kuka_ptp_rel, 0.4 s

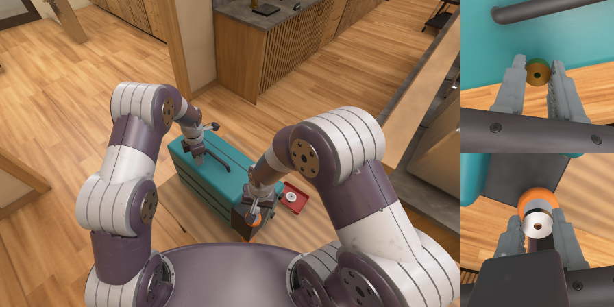R joints -25 -3 55 110 0 18 35, 291 -84 358, 0 0 -100, -18 -98 0, 33. L joints -8 35 20 87 0 37 122, 490 127 368, 0 0 -100, -92 -40 0, 26. Torso joints 875. Base. Camera 17 0 1042, 60 0 -80, 0 -100 0

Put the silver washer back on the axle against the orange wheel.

R: PTP_REL {A1 -1.13, A2 1.77, A3 2.19, A4 -0.51, A5 -0.01, A6 -3.44, A7 1.14}
R: GRIP(22.9)
L: PTP_REL {A1 0.00, A2 0.05, A3 -0.02, A4 -0.05, A5 0.00, A6 0.03, A7 0.00}
L: GRIP(0.2)
